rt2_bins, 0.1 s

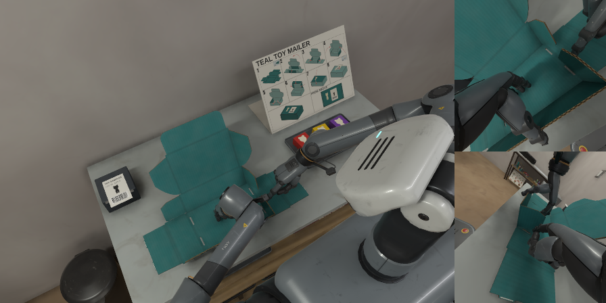R 455 -196 33, 1 4 -100, 22 97 4, 0, tips 34 82 88, 31 125 113, 6 40 64, -13 38 59. L 440 23 38, -33 7 -94, -94 8 34, 96, tips 17 13 121, 29 -107 123, 6 -107 124, -18 -107 121. Base. Camera -2 252 1074, 54 -28 -79, -54 -84 -7

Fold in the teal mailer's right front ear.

0 127 117 130 121 133 108 255 128 128 128 128 128 128 128 128 128 128 128 128 128 128 128 128 128 128 0 128 128 128 128 128 128 128 128 128 128 128 128 128 128 128
